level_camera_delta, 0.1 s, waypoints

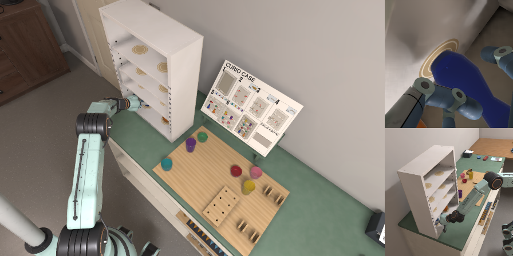R -211 1028 892, 55 58 60, 38 -82 43, 71, tips 0 28 103, 44 25 147, -44 26 146. Base. Camera 1071, 5 82 57, 100 -7 0

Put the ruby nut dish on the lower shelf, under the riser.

R497499496t500500498i500500500m500500500 B500500500
